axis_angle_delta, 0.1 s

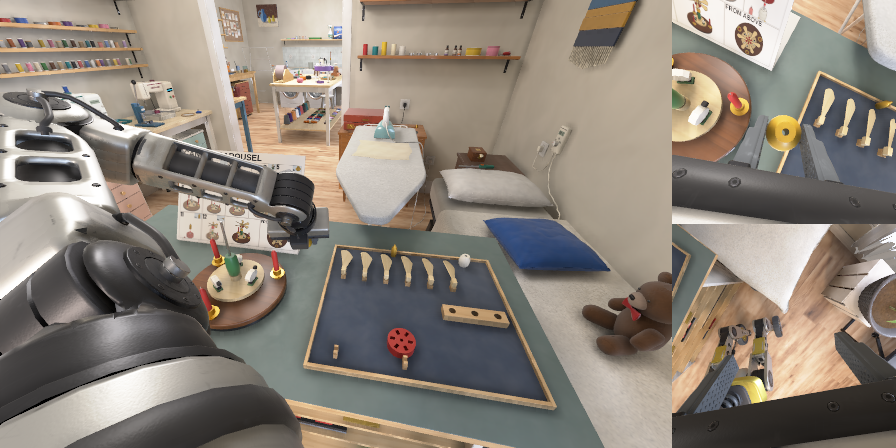R 300 -320 454, 0 0 -100, 0 -100 0, 110. L 344 473 181, 35 46 -82, 80 -60 1, 37. Base. Head 50 34. Camera 97 68 539, 53 63 -56, 77 -64 0

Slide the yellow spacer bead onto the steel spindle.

right position: 0.0 0.0 0.0
left position: -3.3 3.4 2.4; rotation: -0.04 0.04 1.00 9.0; gripper: 2.7
base: 0.0 0.0 0.0
